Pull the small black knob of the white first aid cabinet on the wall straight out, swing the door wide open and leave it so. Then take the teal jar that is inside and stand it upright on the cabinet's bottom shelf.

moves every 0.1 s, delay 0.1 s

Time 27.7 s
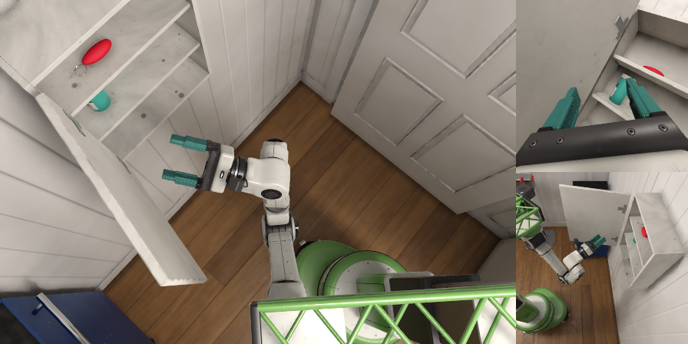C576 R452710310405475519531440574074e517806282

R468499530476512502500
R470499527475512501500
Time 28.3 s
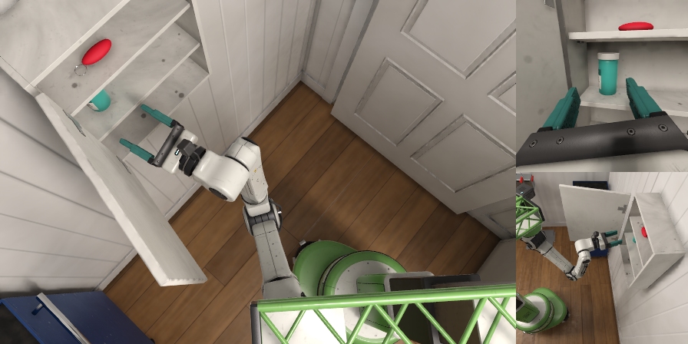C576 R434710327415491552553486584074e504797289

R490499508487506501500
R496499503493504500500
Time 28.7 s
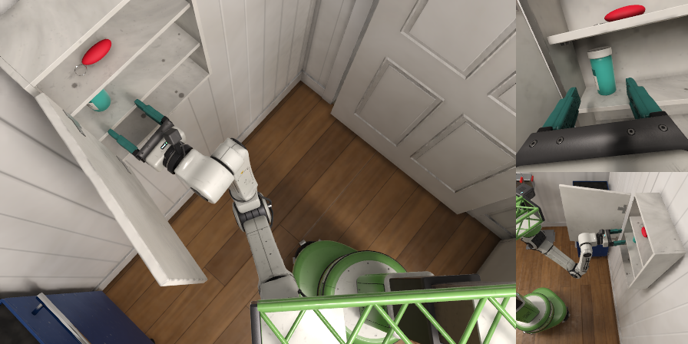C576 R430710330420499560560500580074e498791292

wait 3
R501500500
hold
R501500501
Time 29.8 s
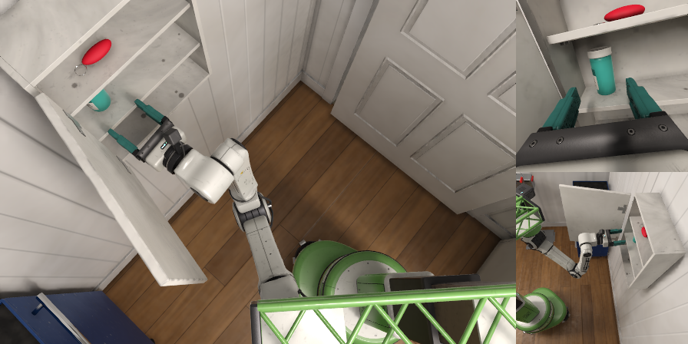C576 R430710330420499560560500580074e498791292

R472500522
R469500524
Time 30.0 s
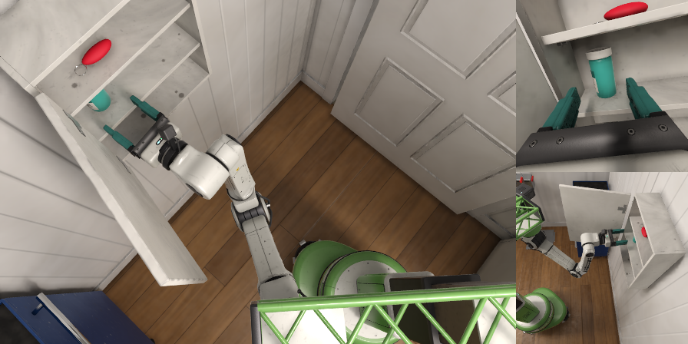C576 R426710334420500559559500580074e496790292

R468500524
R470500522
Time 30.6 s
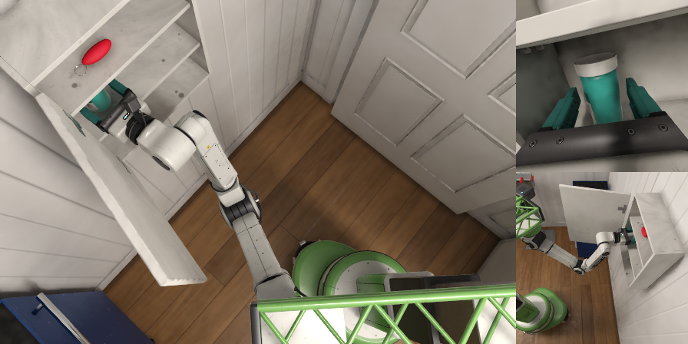C576 R408710347419500559559500581074e489785293

hold
R501500500
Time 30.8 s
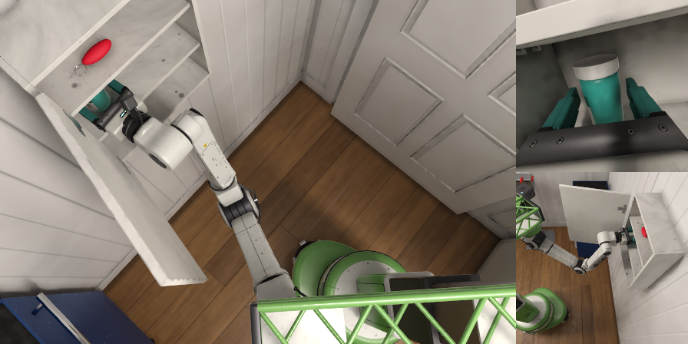C576 R408710347419499559559500581074e489784293

R501500500500500500470
hold
hold
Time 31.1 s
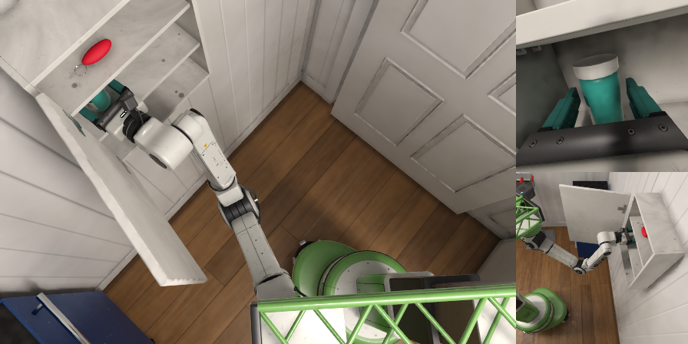C576 R408710347419499559559500581074e489785293

R500500500
hold
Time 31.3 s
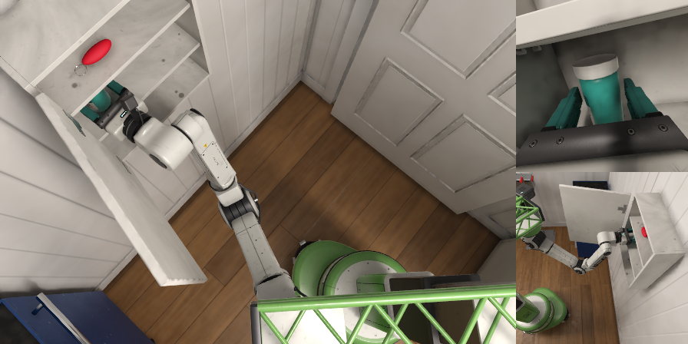C576 R408710347419499559559500581063e489785293

hold
hold
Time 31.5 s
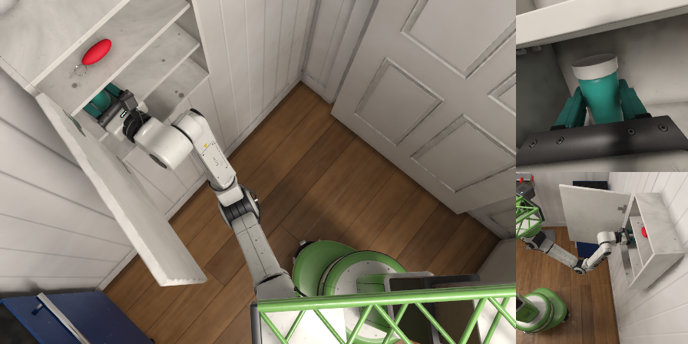C576 R408710348419499559559500581051e489785293

hold
R500499500
R501494499
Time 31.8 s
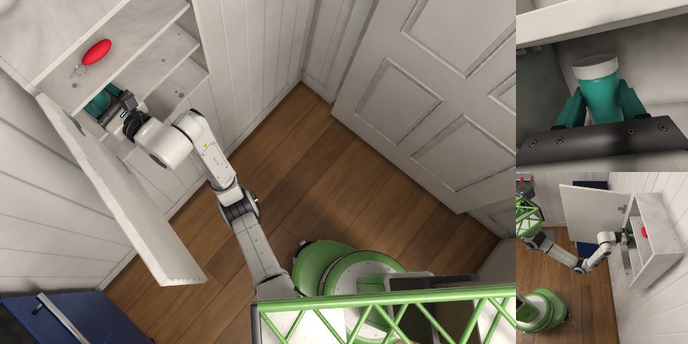C576 R408710348419499559559500581051e489785293

R502489498
R502490498
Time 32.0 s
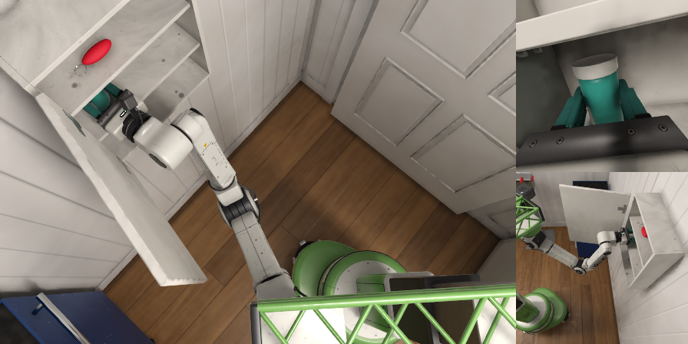C576 R408709347419500559559500581051e489784294

hold
R501499500
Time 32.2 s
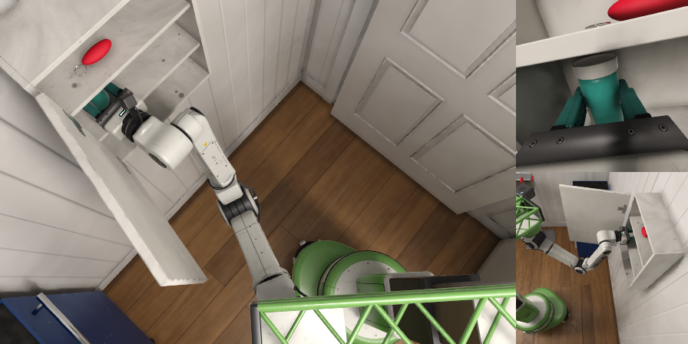C576 R408707347419500559559500581051e488782295

hold
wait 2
R511499492
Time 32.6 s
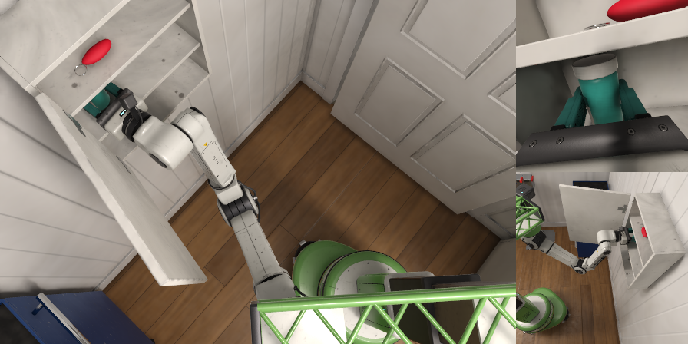C576 R408707347419500559559500581051e488782295

R523499483
R532499477
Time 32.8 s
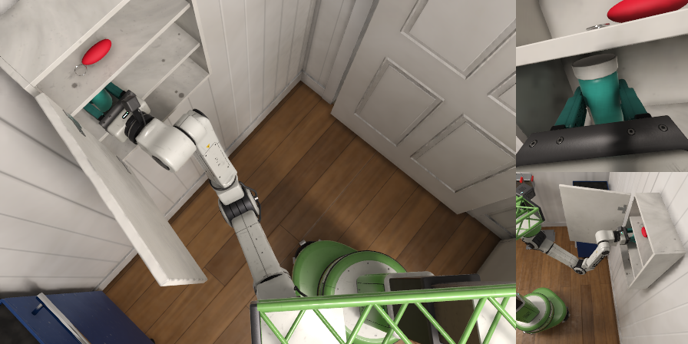C576 R411707345419499559559500581051e489783294

R534499474
R536500473
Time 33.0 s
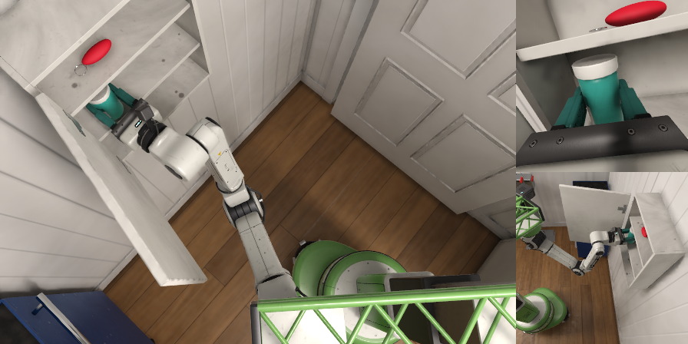C576 R419707340419499559559500581051e492785294

R536502473
R533514477
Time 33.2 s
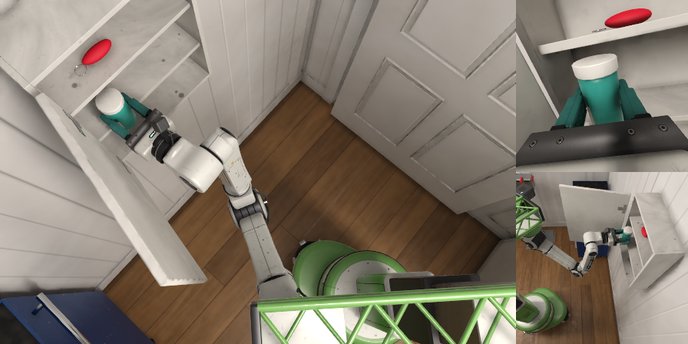C576 R426707334419499559559500581051e495788294

R527527481
R517542490
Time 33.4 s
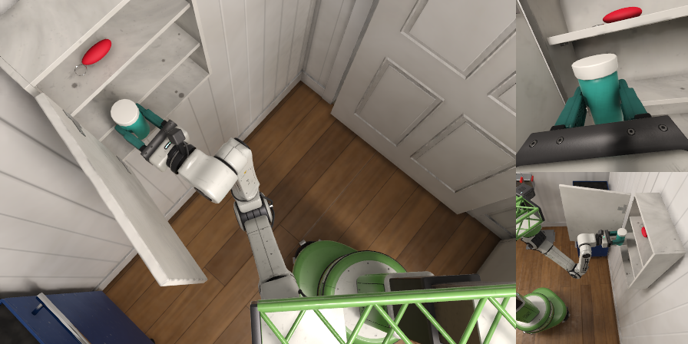C576 R433711329419499559559500581051e498791292

R508551497500500499500
R501555502
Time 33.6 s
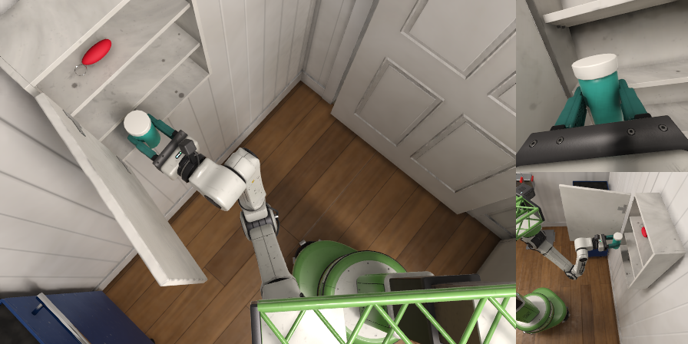C576 R436721328419500559559500581051e502799286

R497554505
R488543512
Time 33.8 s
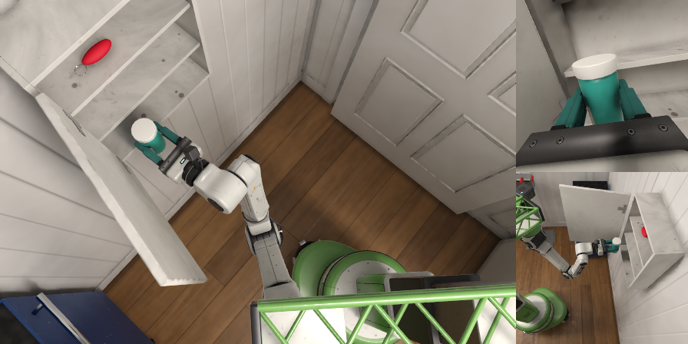C576 R436733328419500559559500581051e506809277

R478529519
R470515523
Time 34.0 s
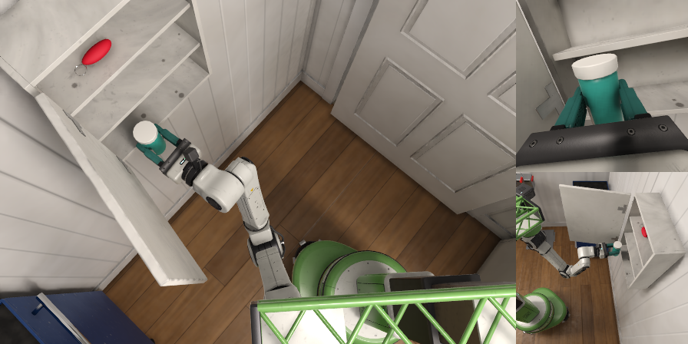C576 R433741331419500559559500581051e508814268

R467505525
R467500526
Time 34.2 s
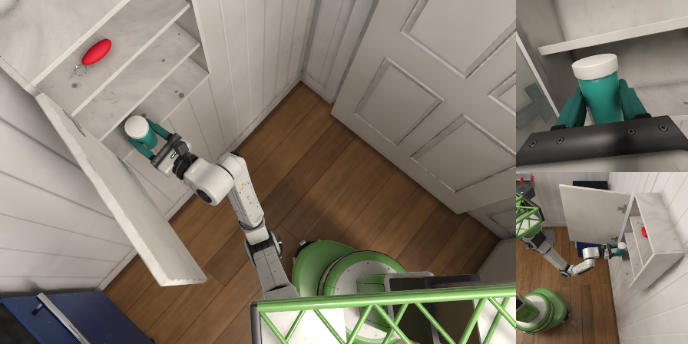C576 R426744337419500559559500581051e506814268

R468499524
R476502517
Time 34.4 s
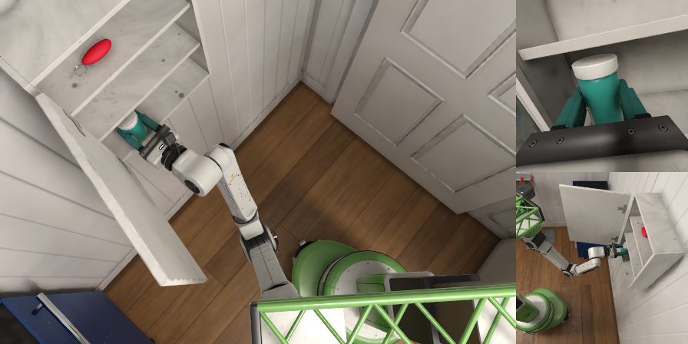C576 R419744342419500559559500581051e503812271

R486504510
R494506505
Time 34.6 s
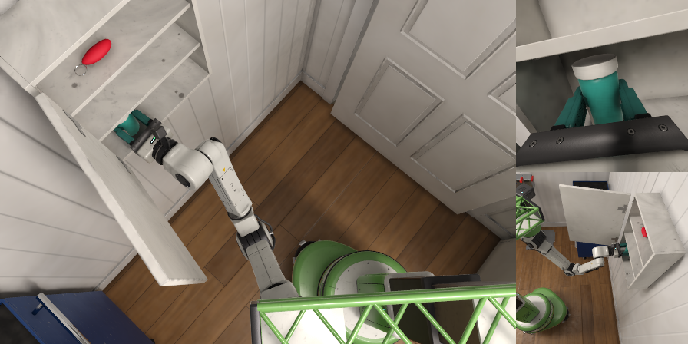C576 R414745345419500559559500581051e500810273

R498507502
R499505500
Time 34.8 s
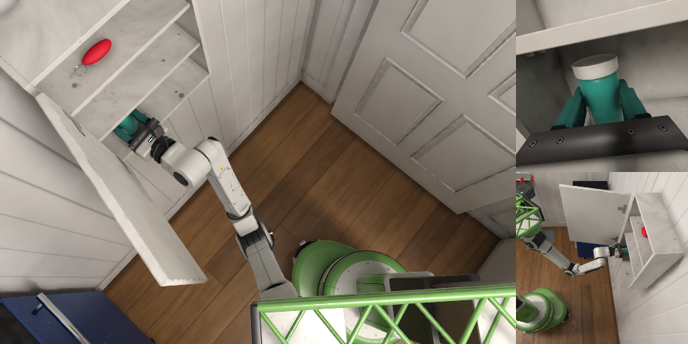C576 R413747346419500559559500581051e500810273

hold
hold
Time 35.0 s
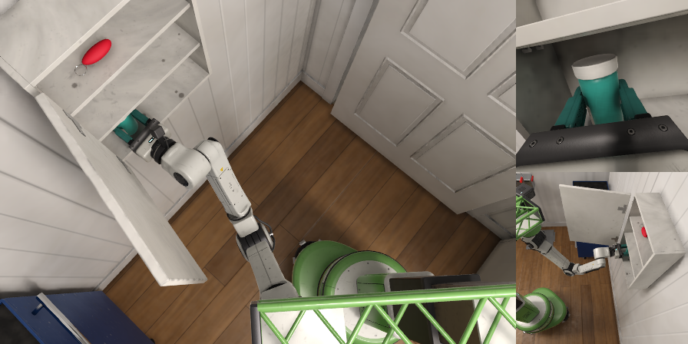C576 R413748346420500559559500580051e500810273

R500500500500500500517
hold
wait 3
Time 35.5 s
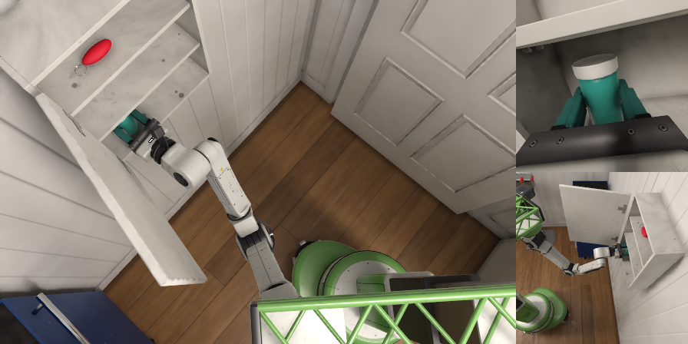C576 R413748346420500559559500580051e500810272

hold
R501500500
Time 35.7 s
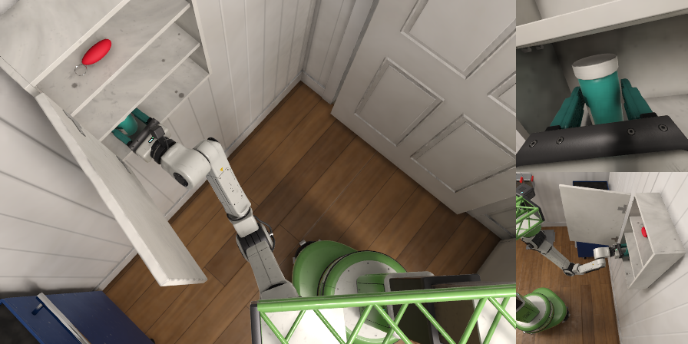C576 R413748346420500559559500580064e500810272

hold
R505499497
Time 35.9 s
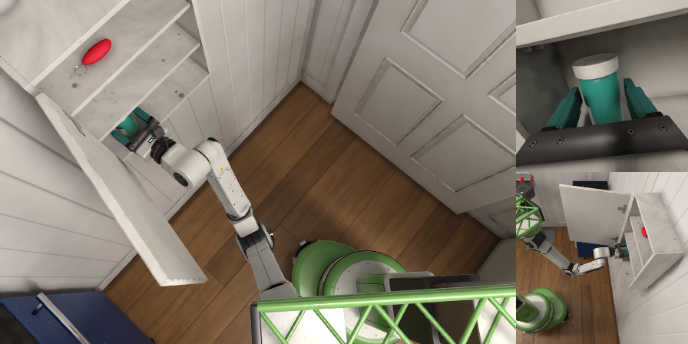C576 R413748346420500559559500580068e500810272

R512499491
R519499485
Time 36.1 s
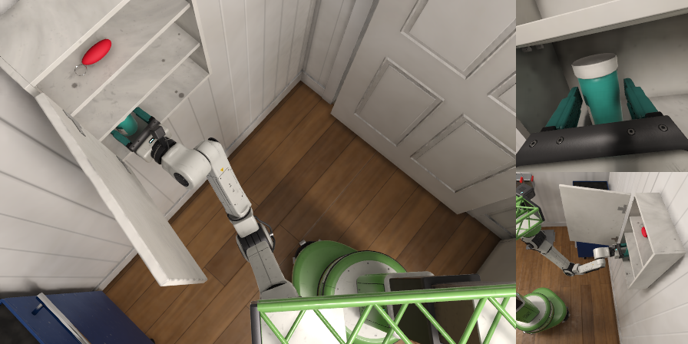C576 R414748346420500559559500580068e500811272

R524498482
R528497479
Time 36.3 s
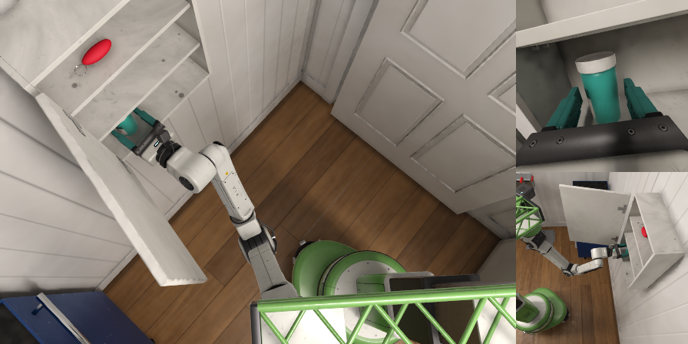C576 R418748343420500559559500580068e502812270

R531497477
R533497475
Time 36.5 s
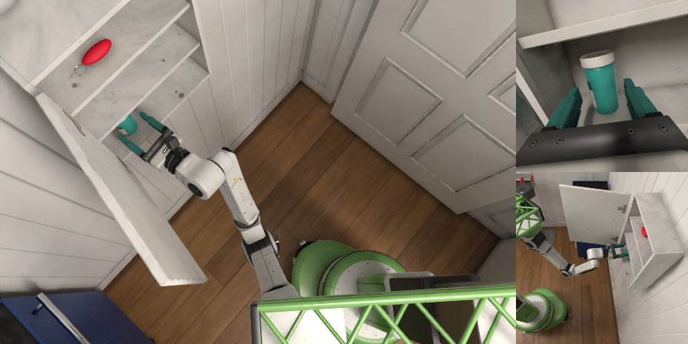C576 R424747338420500559559500580068e504815267

R535497474
R531497477
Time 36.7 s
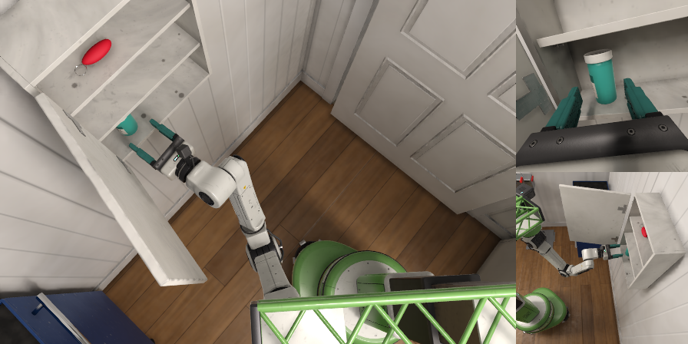C576 R431747333420500560560500580068e507817264

R524498483e512506492
R515499489
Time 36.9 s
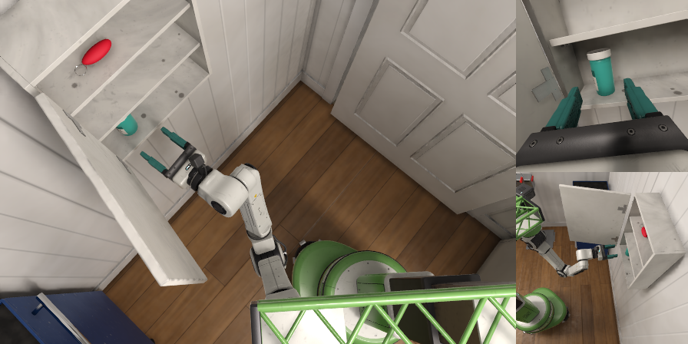C576 R438746328420500560560500580068e510819261

hold
hold
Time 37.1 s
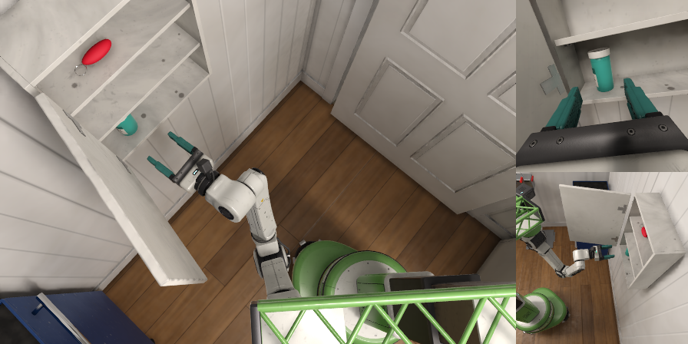C576 R442746325420500560560500580068e512820260

hold
hold
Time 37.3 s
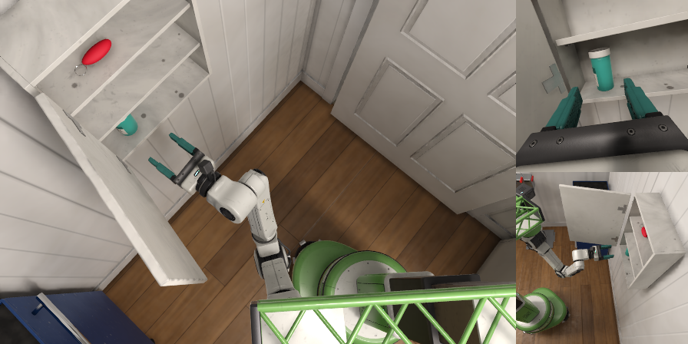C576 R442746325420500559559500580068e512820260

hold
hold
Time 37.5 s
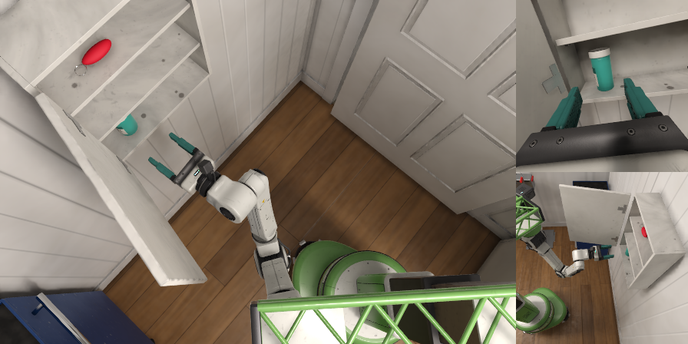C576 R442746325420500559559500580068e512820260

hold
hold
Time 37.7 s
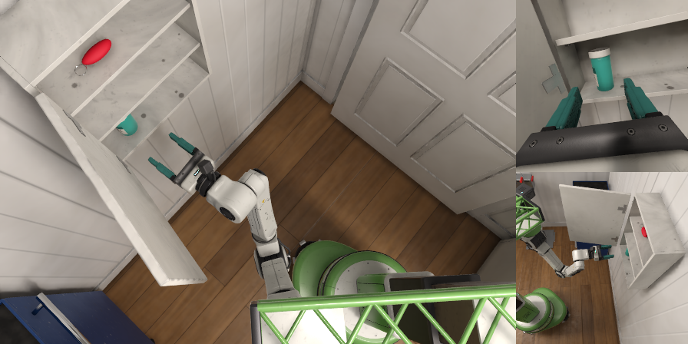C576 R442746325420500559559500580068e512820260

hold
hold
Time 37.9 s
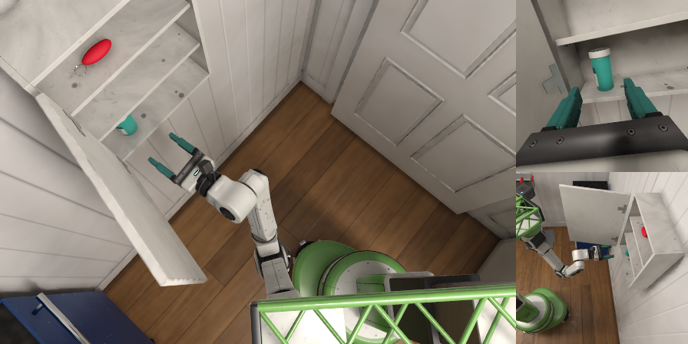C576 R442746325420500559559500580068e512820260

hold
hold
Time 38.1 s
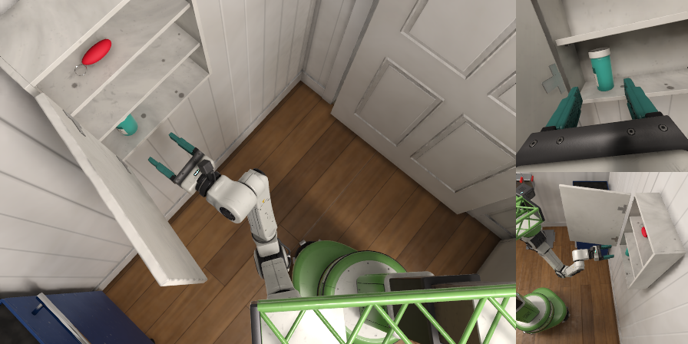C576 R442746325420500559559500580068e512820260

done
